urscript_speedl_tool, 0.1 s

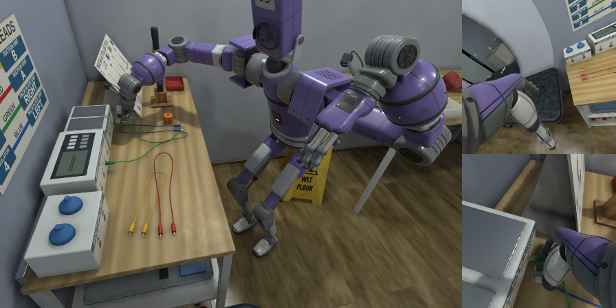R -451 711 1000, -28 84 -46, -18 43 89, 2, tips 18 34 106, 19 57 107, 7 45 62, -11 43 55. L 223 352 451, 0 100 0, 78 0 62, 96, tips 15 12 123, 21 -106 124, 4 -106 125, -13 -107 122. Base. Camera 1517, 5 64 76, 100 -8 0

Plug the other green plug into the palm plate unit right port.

speedl(in_tool([0.000, 0.000, 0.000, 0.00, 0.00, 0.00]), a=5) # right
rq_move(255) # right
set_thumb([0.005, 0.020, -0.020]) # right
set_index([0.003, -0.012, -0.012]) # right
set_middle([0.000, 0.000, 0.000]) # right
set_ring([0.000, 0.000, 0.000]) # right
speedl(in_tool([0.000, 0.000, 0.000, 0.00, 0.00, 0.00]), a=5) # left
rq_move(0) # left
set_thumb([0.000, 0.000, 0.000]) # left
set_index([0.000, 0.000, 0.000]) # left
set_middle([0.000, 0.000, 0.000]) # left
set_ring([0.000, 0.000, 0.000]) # left
set_base([0.000, 0.000, 0.00])
